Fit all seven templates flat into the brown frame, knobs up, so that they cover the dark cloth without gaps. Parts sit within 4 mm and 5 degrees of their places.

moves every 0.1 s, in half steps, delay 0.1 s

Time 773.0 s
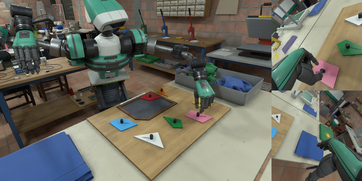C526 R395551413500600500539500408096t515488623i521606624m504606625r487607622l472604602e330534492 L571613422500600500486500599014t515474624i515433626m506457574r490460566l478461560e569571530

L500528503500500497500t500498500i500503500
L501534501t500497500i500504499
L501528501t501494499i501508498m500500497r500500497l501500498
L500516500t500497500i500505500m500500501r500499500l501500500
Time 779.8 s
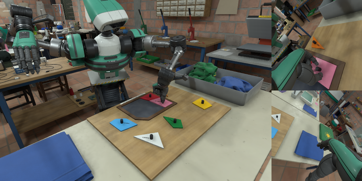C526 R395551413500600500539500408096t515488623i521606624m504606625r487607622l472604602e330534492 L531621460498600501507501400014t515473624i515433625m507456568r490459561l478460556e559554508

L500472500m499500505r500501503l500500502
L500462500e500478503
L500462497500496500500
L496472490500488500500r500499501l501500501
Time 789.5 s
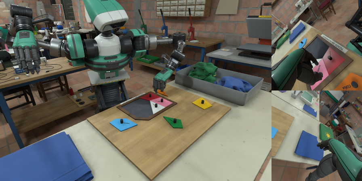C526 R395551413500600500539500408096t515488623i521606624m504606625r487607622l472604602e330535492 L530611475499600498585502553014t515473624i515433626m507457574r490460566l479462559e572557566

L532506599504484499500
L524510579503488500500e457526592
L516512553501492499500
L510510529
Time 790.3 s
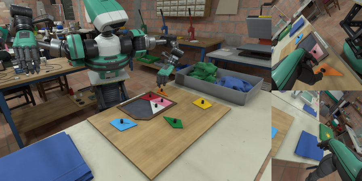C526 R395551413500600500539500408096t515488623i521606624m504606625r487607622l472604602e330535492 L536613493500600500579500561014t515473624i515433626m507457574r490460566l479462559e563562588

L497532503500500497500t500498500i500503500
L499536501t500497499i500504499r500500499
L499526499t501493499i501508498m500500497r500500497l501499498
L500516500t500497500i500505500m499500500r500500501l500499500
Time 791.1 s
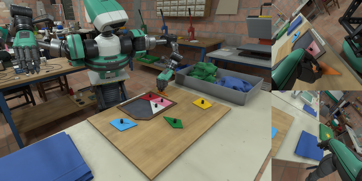C526 R395551413500600500539500408096t515488623i521606624m504606625r487607622l472604602e330535492 L535620493501600500579499561005t515468624i516440626m507457574r490460566l478461560e563562587

Lt500499500i500501500
Lt500495498i500505498m500500499r500500499l501500499
L500496500t501491497i501509497m500500497r500500497l501500497
L500488500
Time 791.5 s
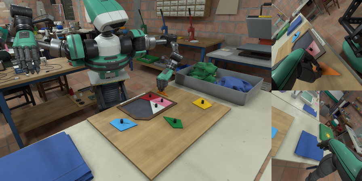C526 R395551413500600500539500408096t515488623i521606624m504606625r487607622l472604602e330535492 L535620493501600500579499561003t515467624i516442626m507457574r490460566l479461559e563562587

L500476500t501491498m500500497r500500497l501500497
L500464500m500500497r500500497l501499497
L497460494m500500497
L491464484m500500497r500500497l500500498
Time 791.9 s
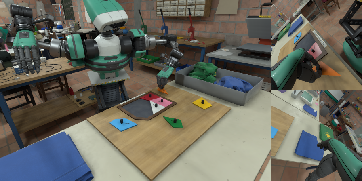C526 R395551413500600500539500408096t515488623i521606624m504606625r487607622l472604602e330535492 L535614492501600500579499561002t515466624i516442626m507456569r490460561l479460555e563562587

L479474462501504501500m500500497r500500497l500500498
L467484438500506500500
L454492415500508500500m500500497r500499498l500499498
L443498397500510500500e540468367
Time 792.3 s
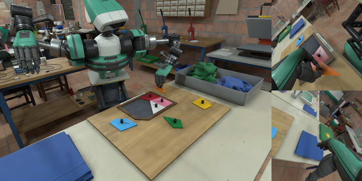C526 R395551413500600500539500408096t515488623i521606624m504606625r487607622l472604602e330535492 L530610484501600500581499559002t515466624i516442626m507456567r490460559l479460553e567560579

L438500389499512501500m500500497r500499498l500499499e527462352
L438502386499512501500e511462350
L440506392499510501500
L447510402499508501500m500499499r499499499l500499499
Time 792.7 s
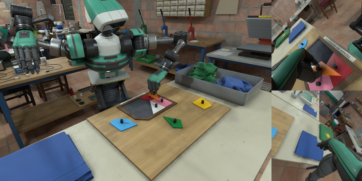C526 R395551413500600500539500408096t515488623i521606624m504606625r487607622l472604602e330534492 L517611459500600501586500551002t515466624i516442626m507456563r490459557l479459551e573552544

L458512422499506501500
L471514448499504501500
L485510473r500498499
L496504490
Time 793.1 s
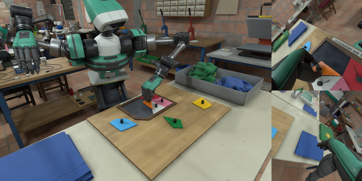C526 R395551413500600500539500408096t515488623i521606624m504606625r487607622l472604602e330534492 L510613447499600501588500548003t515466624i516442626m507455563r490458556l478458551e570552530

hold
L500500500
hold
L500502500
L500512500499498501500
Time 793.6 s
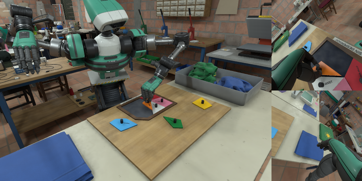C526 R395551413500600500539500408096t515488623i521606624m504606625r487607622l472604602e330534492 L510613446499600500587501548003t515466624i516442626m507455563r490457555l478458551e570552529

L500522500498494504500
L500526500
L500522500
L499518501
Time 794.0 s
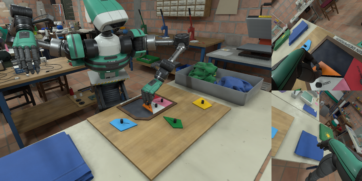C526 R395551413500600500539500408096t515488623i521606624m504606625r487607622l472604602e330534492 L510618446497600500586502551003t515466624i516442626m507455563r490457555l478458551e570554529

L500512500e500498500
L503506500e500496500
L506502500e501498504
L506502500e503502506
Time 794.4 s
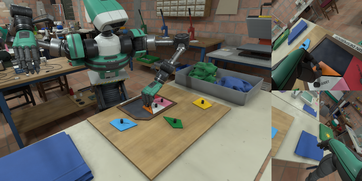C526 R395551413500600500539500408096t515488623i521606624m504606625r487607622l472604602e330534492 L510620446498600499586502551003t515466624i516442626m507455563r490457555l478458551e570554529

Lt501493498i501507498e500500500
L503502500t500498499i500502499
L501502501t500501500i500499500
Lt500501500i500499500
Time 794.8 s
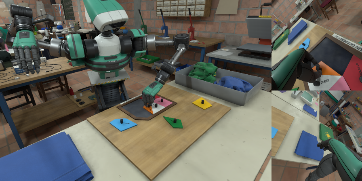C526 R395551413500600500539500408096t515488623i521606624m504606625r487607622l472604602e330535492 L511620446497600499586502551004t515467624i516442626m507455563r490457555l478458551e570554529

Lt500502500i500498500
Lt500503500i500498500
Lt500506500i499493500m500500502r500501501l500501501
Li499493500r500501502
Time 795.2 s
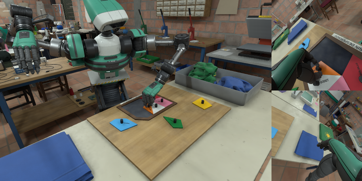C526 R395551413500600500539500408096t515488623i521606624m504606625r487607622l472604602e330534492 L511621446498600499586502551007t515470624i516439626m507455563r490457555l478458551e570554529

Lm500501507r500502506l500501504
Lm499501504r500501504l501501504
Lm499503505r500502507l501501506
L500494500m500501504r500501505
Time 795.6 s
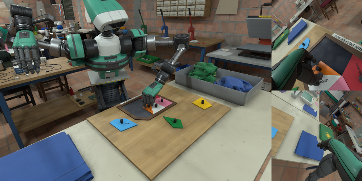C526 R395551413500600500539500408096t515488623i521606624m504606625r487607622l472604602e330534492 L511621446498600499586502551014t515474624i515432626m506456568r490459561l478460555e570554529

L500486500r500501504l500501504
L500472500r500500502l500500502
L500460500m500499502
L506460500
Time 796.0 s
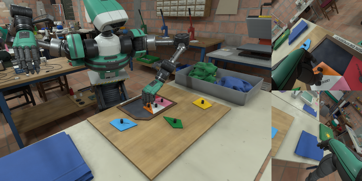C526 R395551413500600500539500408096t515488623i521606624m504606625r487607622l472604602e330534492 L511617446498600499586502551014t515474624i515432626m507458572r490460566l478461559e570554530

L518470502500498500500
L541482503500496500500m499499501
L568488505500494500500e507500531
L593494506500490500500e508498541
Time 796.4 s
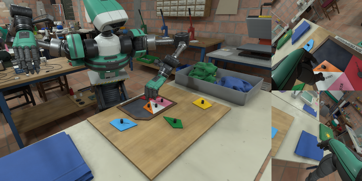C526 R395551413500600500539500408096t515488623i521606624m504606625r487607622l472604602e330534492 L516611447498600499585503552015t515474624i515432626m506457574r490460566l478461559e571552533

L613496507500488500500
L621498507501488499500
L626500509501488499500
L626500506500488497500
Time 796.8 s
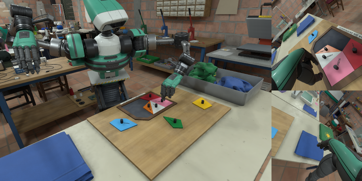C526 R395551413500600500539500408096t515488623i521606624m504606625r487607622l472604602e330534492 L539611448498600499581502559015t515474624i515432626m506456574r490460566l478461559e573553541

L626500506500488497500
L624502507501488499500e501502504
L624502507501488499500e500498494
L619504507500488497500e499498493
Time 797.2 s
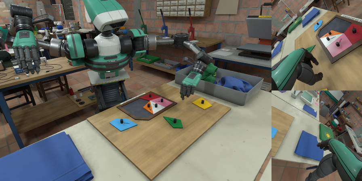C526 R395551413500600500539500408096t515488623i521606624m504606625r487607622l472604602e330534492 L565611450498600500576502566015t515474624i515432626m506456574r490460566l478461559e573555545

L606506505500490497500
L583508507500492497500
L556508505
L531506501500498497500
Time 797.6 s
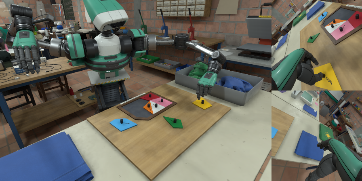C526 R395551413500600500539500408096t515488623i521606624m504606625r487607622l472604602e330534492 L584612452499600499571501570015t515474624i515432626m506456574r490460566l478461559e573555542

hold
L503500500500498500500
L500498500
hold
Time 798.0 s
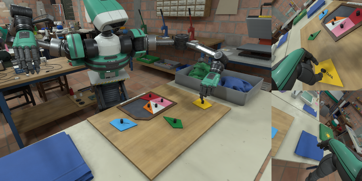C526 R395551413500600500539500408096t515488623i521606624m504606625r487607622l472604602e330534492 L587613452500600500570501571015t515474624i515432626m506456574r490460566l478461559e573556541

L500502500
L500514503500500497500
L498528504t500497500i500504499
L498532504i501506499
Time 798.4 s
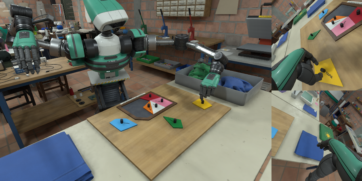C526 R395551413500600500539500408096t515488623i521606624m504606625r487607622l472604602e330534492 L587615452501600500570500571015t515474624i515432626m506456574r490460566l478461559e573556541

L500528503t501493499i501508498m500500497r500500497l501500498
L500516500t500496500i500504500m500500501r500500501l501500500
L499510501t500496500i500502501m500500501r500500501
Li500502501
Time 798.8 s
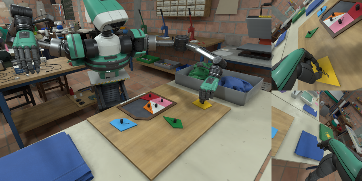C526 R395551413500600500539500408096t515488623i521606624m504606625r487607622l472604602e330534492 L587620452501600500570500571005t515468624i516439625m506456573r490460565l479461559e573558541

Lt500496500i500504500
Lt500496500i501506500
Lt500499499i500502499
Lt500495498i501506498m500500499r500500499l500500499
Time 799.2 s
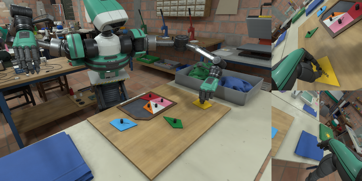C526 R395551413500600500539500408096t515488623i521606624m504606625r487607622l472604602e330534492 L587620452501600500570500571003t515467625i516441626m506456574r490460566l479461559e573558541

L500496500t501491497i501509496m500500497r500500497l500500497
L500488500i501508497
L500474500m500500497r500500497
L500462500i501507498m500500497r500500497l501500498
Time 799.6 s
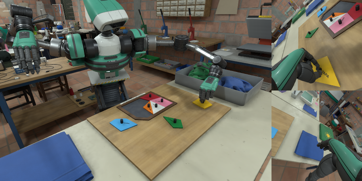C526 R395551413500600500539500408096t515488623i521606624m504606625r487607622l472604602e330534492 L587619452501600500570500571002t515466624i516442625m506456572r490460563l479461557e573558542

L493460501500496500500m500500497l501499498
L480468502500488500500m500500497r500500497l500499498
L460478504500474500500m500500497r500500497l500500498
L433484507500456500500e502488569
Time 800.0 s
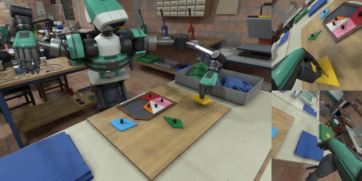C526 R395551413500600500539500408096t515488623i521606624m504606625r487607622l472604602e330534492 L583612452501600500564499577002t515466624i516442625m506456568r490460560l479460554e573556547

L412490508500442500500m500500497r500499497l500499498
L399494509500434500500
L396498509500434503500m500500497l500499498
L396498509500434503500
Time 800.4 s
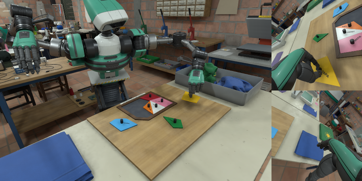C526 R395551413500600500539500408096t515488623i521606624m504606625r487607622l472604602e330534492 L565610454501600500526499596002t515466624i516442625m506456565r491459557l479459552e573555560

L398500508500434503500m500499498r499499499l500499499
L396500509500432500500
L394500509500428500500
L389498507500424500500r500498499e503476412
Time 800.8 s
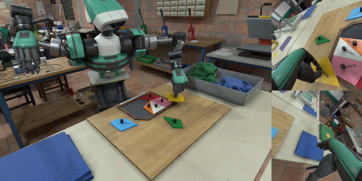C526 R395551413500600500539500408096t515488623i521606624m504606625r487607622l472604602e330534492 L546611456501600500486500599003t515466624i516442625m506455563r490458556l478458551e573555560

L387500507500420500500e495468371
L382502508500418500500e478462338
L377504508500416500500e452468310
L379504508500418500500
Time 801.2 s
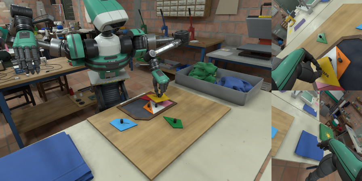C526 R395551413500600500539500408096t515488623i521606624m504606625r487607622l472604602e330534492 L523611457500600499437500578003t515466624i516442625m506455563r490457555l478458551e572550538

L389512510501424499500e407484327
L405508506501436499500e400472363
L433508505503454500500e417464411
L462508506503472500500e448470453
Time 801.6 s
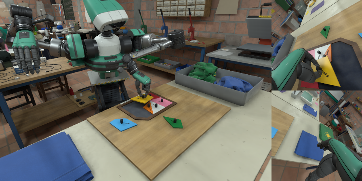C526 R395551413500600500539500408096t515488623i521606624m504606625r487607622l472604602e330534492 L502613458501600499408501539003t515466624i516442625m506455563r490457555l478458551e556545504

L486504502501486501500
L496502501
hold
hold
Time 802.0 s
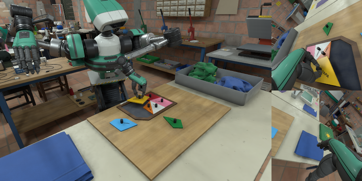C526 R395551413500600500539500408096t515488623i521606624m504606625r487607622l472604602e330535492 L499613459500600500405500531003t515466624i516442625m506455563r490457555l478458551e549541498

L497510497500502500500
L496520496497504500500
L497524497
L499520499
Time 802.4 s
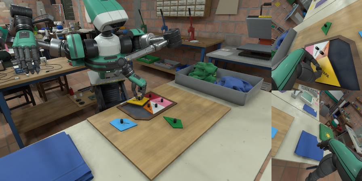C526 R395551413500600500539500408096t515488623i521606624m504606625r487607622l472604602e330535492 L498616458500600499405500532003t515466624i516442625m506455563r490457555l478458551e548542497

L500518500
L501514501
L503508506
L504502510
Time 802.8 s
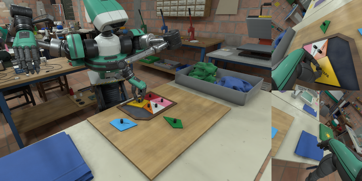C526 R395551413500600500539500408096t515488623i521606624m504606625r487607622l472604602e330535491 L498620458500600499405500532003t515466624i516442625m506455563r490457555l478458551e548544497

L504500510
L503500509t500494498i501506498
L501502504t500498499i500502499
Lt500501500i500499500
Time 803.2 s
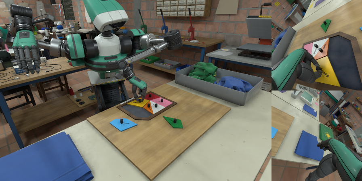C526 R395551413500600500539500408096t515488623i521606624m504606625r487607622l472604602e330535491 L499620460500600498405500532003t515466624i516442625m506455563r490457555l478458551e549545497

L500502500t500501500i500499500
Lt500502500i500498500
Lt500502500i499498500
Lt500506500i499493500m500500502r500501501l500501501
Lt500505500m500499504r500501502l500500503
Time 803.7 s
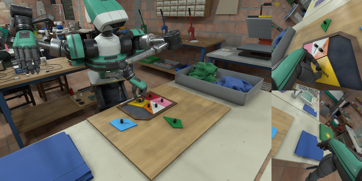C526 R395551413500600500539500408096t515488623i521606624m504606625r487607622l472604602e330535491 L499620460500600498405500532007t515469624i515439625m506455563r490457555l478458551e549545497

Lm500501505r500501505l500501504
Lm500502508r500503505l501502506
L500494500m500503505r500502506
L500484500m500501505r500500504l500501502
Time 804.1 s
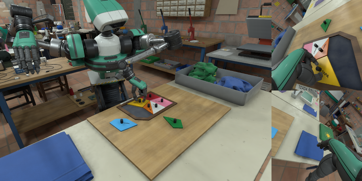C526 R395551413500600500539500408096t515488623i521606624m504606625r487607622l472604602e330535491 L499620460500600499405500532014t515473624i515433625m506456570r490460561l478460556e549545497

L500472500r500499503l500500502
L500462500r500500502e495468507
L504462496m500499501r500500502e497454511
L512468486e498460513
